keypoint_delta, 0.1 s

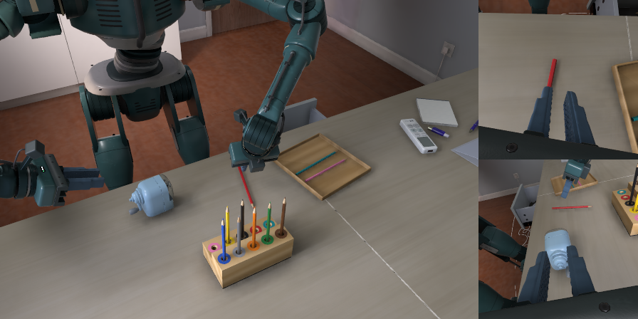R -300 589 630, 76 42 50, 54 1 -84, 22. L 24 700 795, -10 87 48, 97 -1 23, 16. Base. Camera 762, 0 65 76, 100 0 0

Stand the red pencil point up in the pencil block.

R500500500 L489529504500501500500501500 B500500500
